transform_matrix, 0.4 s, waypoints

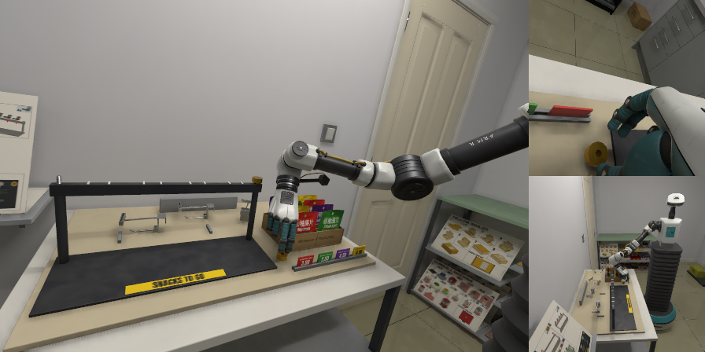R 452 -434 913, 1 0 -100, 32 95 1, 38, tips 15 20 125, 24 73 125, 6 73 126, -10 40 66, -21 39 60. Base. Camera 696 104 1230, -28 -93 -24, -96 25 14
matrix: -0.949 0.316 0.013 0.452 0.316 0.949 0.002 -0.434 -0.012 0.006 -1.000 0.913; gripper: 0.038; thumb: 0.015 0.020 0.125; index: 0.024 0.073 0.125; middle: 0.006 0.073 0.126; ring: -0.010 0.040 0.066; little: -0.021 0.039 0.060
base: 0.000 0.000 0.000

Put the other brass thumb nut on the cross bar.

matrix: -0.956 0.294 0.001 0.450 0.294 0.956 -0.002 -0.437 -0.001 -0.002 -1.000 0.879
